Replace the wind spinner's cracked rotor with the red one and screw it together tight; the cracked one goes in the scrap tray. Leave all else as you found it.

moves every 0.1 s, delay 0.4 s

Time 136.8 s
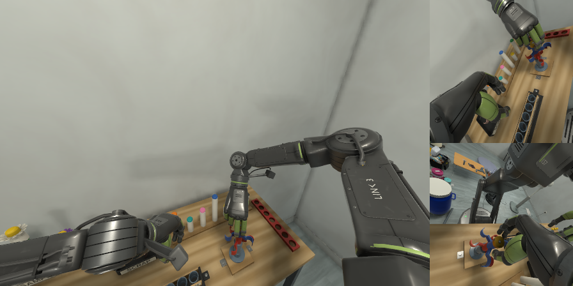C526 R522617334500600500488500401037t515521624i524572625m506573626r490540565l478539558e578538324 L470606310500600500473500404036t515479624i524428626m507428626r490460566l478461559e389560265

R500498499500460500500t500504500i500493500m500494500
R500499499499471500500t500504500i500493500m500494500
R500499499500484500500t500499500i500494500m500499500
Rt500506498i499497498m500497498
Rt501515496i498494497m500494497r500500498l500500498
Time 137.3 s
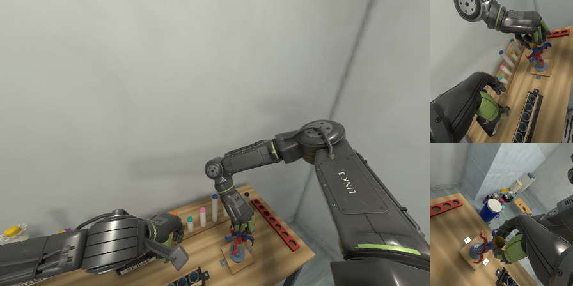C526 R522617334500600500573501432028t515525624i524568626m506567626r490540566l479539560e562535328 L470606310500600500473500404036t515479624i524428626m507428626r490460566l478461559e389560265

Rt501522493i498491496m500490495r500500497
R499499499500502500500t501515496i499493498m500492497l501500497
R500499499500511500500r500500497
R500499499500522500500i499492498r500500497l501501497
R500499499500536500500r500500497
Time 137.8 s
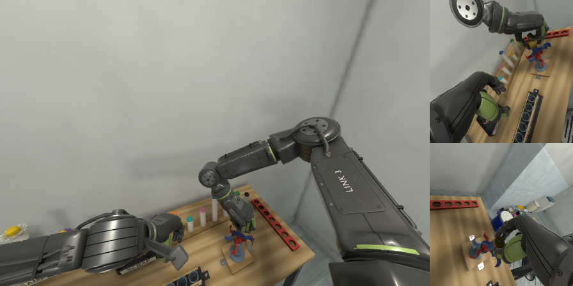C526 R522617334500600500589500455023t515527624i524564625m506565625r490540566l479539559e560534328 L470606310500600500473500404036t515479624i524428626m507428626r490460566l478461559e389560265

R500499498501547500500r500500497l500500498
R500499498501551499500r500500497l500500498
R499499499500551500500l500500498
R499499499500551500500
R499499498500552500500r500501498l500501498
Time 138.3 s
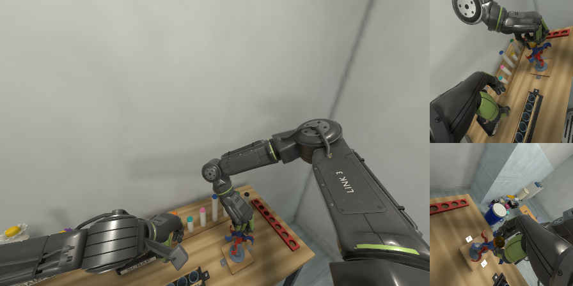C526 R522617334500600500571500430022t515528624i524564625m506565625r490540561l479540555e562535328 L470606310500600500473500404036t515479624i524428626m507428626r490460566l478461559e389560265

R499499498501551500500
R499499498501550500500t501511498i499495499m500494498r500501499l500501499
R499499498500541500500t500504499i500498499m500498499r500500501l500499501
R499499499500528500500t500499500i500501500m500501500r500499501l500499501
R499499499500509500500t501498500i500504500m500503500
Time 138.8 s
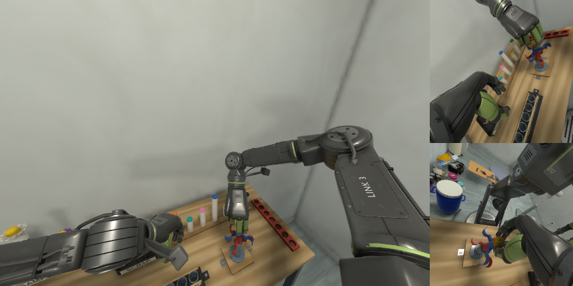C526 R522617334500600500483500401022t515528624i524564625m506565625r490540558l479540552e578538324 L470606310500600500473500404036t515479624i524428626m507428626r490460566l478461559e389560265

R499499499500492500500t502496500i500506500m500505500
R499499499500479500500t502494500i499508500m500508500r500500503l500500503
R500499499500474500500t501495500i499506500m500506500r500499504l500499503
R500499499500476500500t500498500i499503500m500503500r499500506
R500499498500482500500l501499503
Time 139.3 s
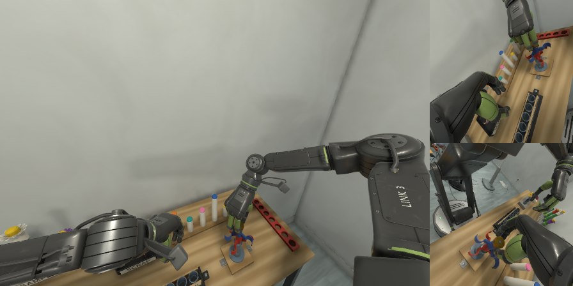C526 R521617334499600500430500429026t514525624i525566625m506566625r491540558l478540552e592539316 L469606310500600500473500404036t515479624i524428626m507428626r490460566l478461559e388560265

R499499498500491500500t500501500r500501503
Rr500500502
R500498499r500500502l500500502
hold
hold
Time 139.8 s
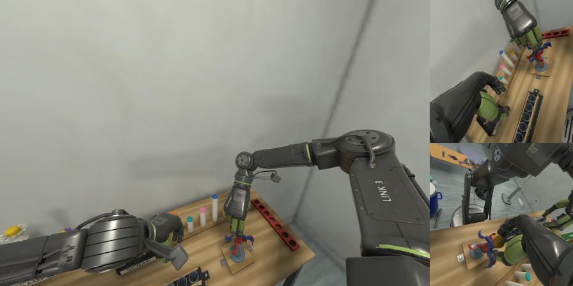C526 R522617334499600500462500408038t515520624i524573625m506573625r490540564l478539556e584539321 L470606310500600500473500404036t515479624i524428626m507428626r490460566l478461559e389560265

R500499499l500501501
R501498499t500505500i500495500m500495500
hold
Ri500495500m500495500
Rt500504500i500495500m500495500
Ri500495500m500495500
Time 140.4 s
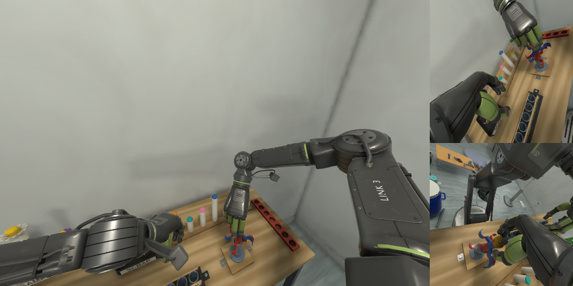C526 R522617334500600500464500407038t515521624i524573625m506573625r490540566l479539559e583539322 L470606310500600500473500404036t515479624i524428626m507428626r490460566l478461559e389560265

Rt499504500i500495500m500499500
Rt500506498i500497499m500496498r500500499
Rt501518494i499492497m500491496r500500497l501500498
Rt502523492i498490496m499488495
Rt502521493r500500497l501500497
Ri498489497r500500497
R499498499500506500500r500500497l500500498
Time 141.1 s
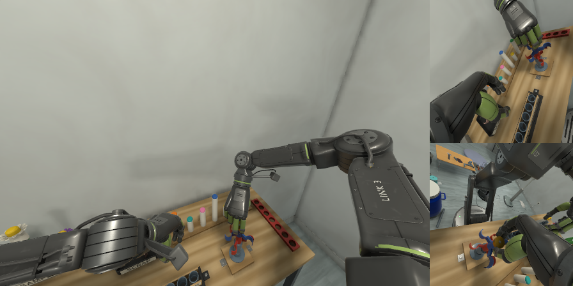C526 R522616334500600500464500407024t515527625i524565626m506567626r490540566l478539559e583539322 L470606310500600500473500404036t515479624i524428626m507428626r490460566l478461559e389560265

R499498499501512500500r500500497l500500498
R500499499501515500500t501522493i499488497m500488496r500500497l500500498e510498494
R499499499500516500500t503525491i498487496m500486494r500501497l500501498
R499498499500516500500t505528489i498486495m500484493l500501498
R499498499500516500500t506530488i497486495r500501498l500501498
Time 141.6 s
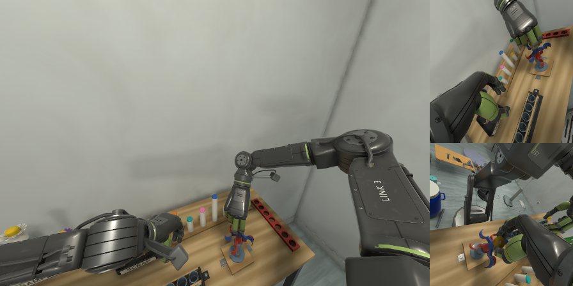C526 R522617334500600500461499408022t516529624i523565625m505566625r490540561l479540556e584539321 L470606310500600500473500404036t515479624i524428626m507428626r490460566l478461559e389560265

R499498499500516500500r500501498l500501498
R499498499501516500500
R499498499501516500500
R498498500501516499500t509529488m499483493r499502499
R498498500500516500500
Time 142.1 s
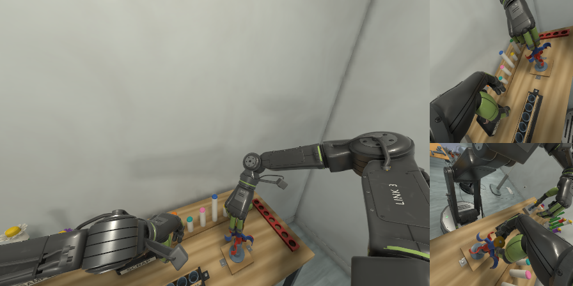C526 R522617334499600499437499423021t513529623i524564625m506566625r490541558l478541552e590539318 L470606310500600500473500404036t515479624i524428626m507428626r490460566l478461559e389560265

R499498500500515500500t511530488
R499498500501512500500
R498498500501508500500
R498498500501507500500t513530488i497486495
R499498500500506500500
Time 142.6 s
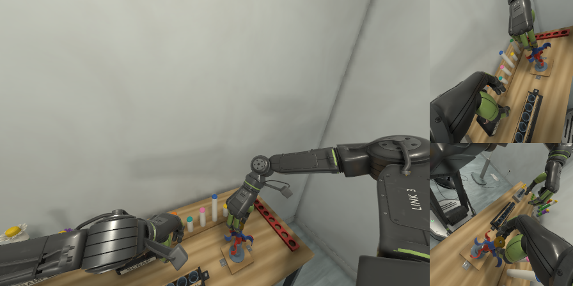C526 R522617334500600500417500444020t510529623i524563625m506566625r490543556l478541551e596539313 L469606310500600500473500404036t515479624i524428626m507428626r490460566l478461559e388560265

R499498500500506500500
R499498500501506500500
R499498500501506500500
R499498500501506500500t513530488
R499498501500506500500
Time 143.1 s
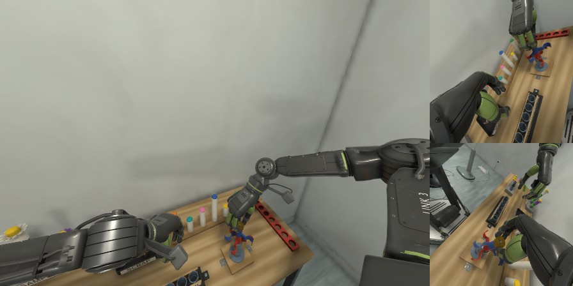C526 R522617334500600499410499457020t511529623i524563625m506566625r490543556l478542551e599540311 L469606310500600500473500404036t515479624i524428626m507428626r490460566l478461559e388560265

R499498501500506500500
R499498501501507500500t514530488
R499498500501507500500
R499498500501506500500
R499499499500499500500t515531488i497485495
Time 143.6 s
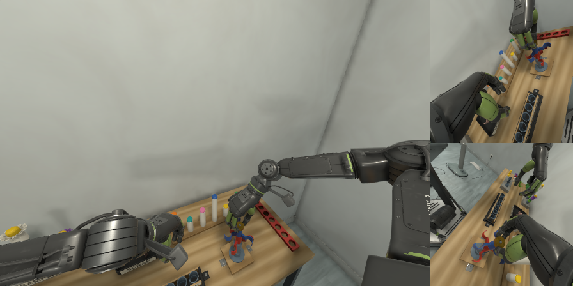C526 R522617334499600499406499465020t512529623i524563625m506566625r490543556l478542551e601540309 L469606310500600500473500404036t515479624i524428626m507428626r490460566l478461559e388560265

hold
hold
Rt515531487
R500499499
Rt510520494i498491497m500490496
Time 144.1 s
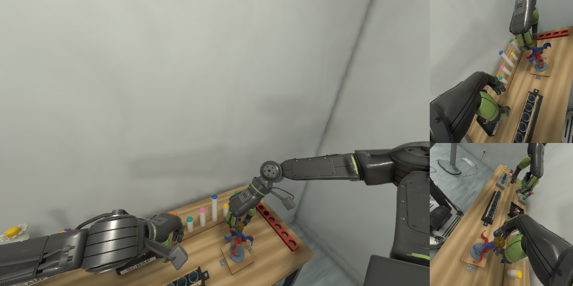C526 R522617334499600500404499471020t512529624i524563625m506566625r490543556l478542551e602540308 L469606310500600500473500404036t515479624i524428626m507428626r490460566l478461559e388560265

Rt502503499i500498499m500498499
Rt500498500i500502500m500502500
Rt500496500i500504500m500503500
Rt501492500i500508500m500507500r500499501l500499501
Rt502493500i499508500m500507500r500499502l501498503
Rt502496500m500503500r500498506l501498505
Ri499502501r500499504
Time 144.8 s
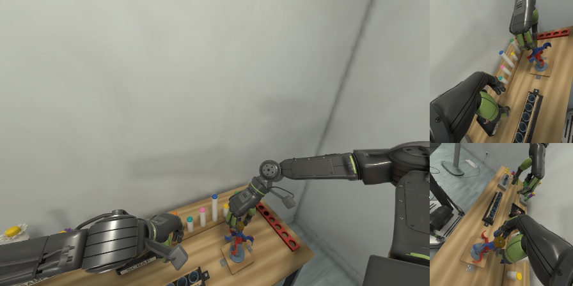C526 R522617334499600499405499470023t512527624i525564625m506567625r490543556l478542551e602540308 L470606310500600500473500404036t515479624i524428626m507428626r490460566l478461559e389560265

Rt501501501
Ri500499500r500500502l500500502
hold
Rt501500500r500500502l500500502
Rr500500502
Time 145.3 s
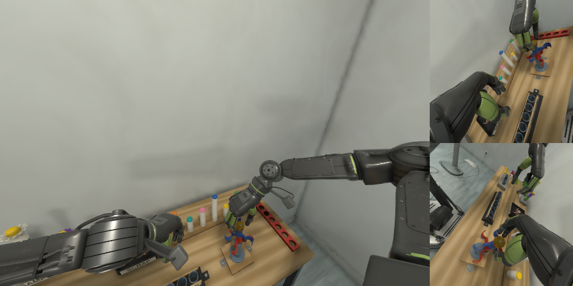C526 R522617334499600500405499470039t514520624i524574625m506574625r490541561l479539556e602540308 L470606310500600500473500404036t515479624i524428626m507428626r490460566l478461559e389560265

R499497499r500500502l501500502
R499492498r500500502
R501484498r500500502
R506476497
R514473496
R524473494
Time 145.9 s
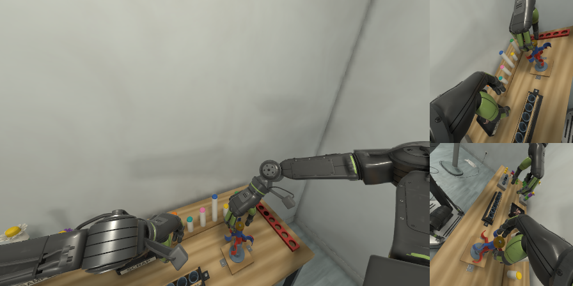C526 R522616334499600500405499470037t515521625i524573625m506573625r490541564l479539559e602540308 L470606310500600500473500404036t515479624i524428626m507428626r490460566l478461559e389560265

R530476492500500499500
R528481492
R522487494
R515492495500499499500
R509495497
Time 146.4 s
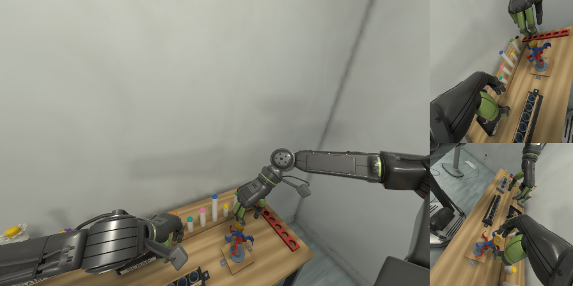C526 R530604332499600500405499470037t515521625i524573625m506573625r490541566l479539560e609542300 L470606310500600500473500404036t515479624i524428626m507428626r490460566l478461559e389560265

hold
hold
hold
hold
hold
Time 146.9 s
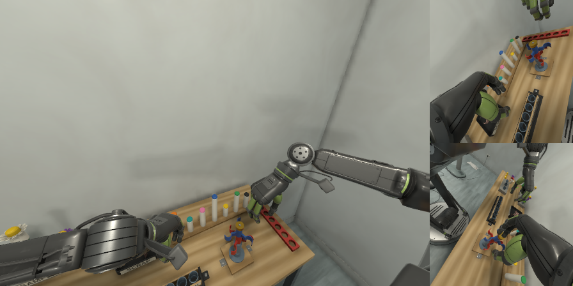C526 R539599330500600500405500470037t515521625i524573625m506573625r490541566l479539560e616553292 L469606310500600500473500404036t515479624i524428626m507428626r490460566l478461559e388560265

hold
hold
hold
hold
hold
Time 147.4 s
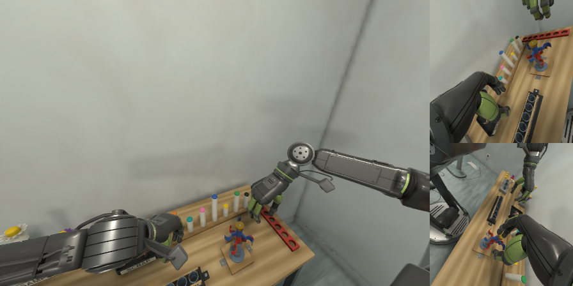C526 R539600330500600500405500470037t515521625i524573625m506573625r490541566l479539560e617553292 L469606310500600500473500404036t515479624i524428626m507428626r490460566l478461559e388560265

hold
hold
hold
hold
hold
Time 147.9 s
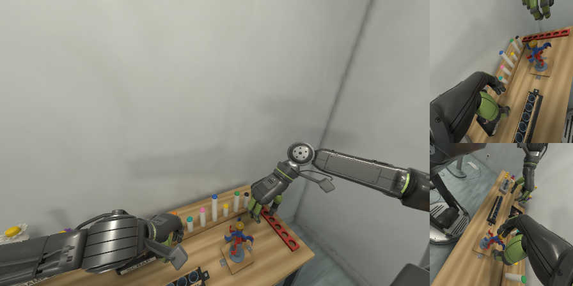C526 R539600330500600500405500470037t515521625i524573625m506573625r490541566l479539560e617553292 L469606310500600500473500404036t515479624i524428626m507428626r490460566l478461559e388560265

done
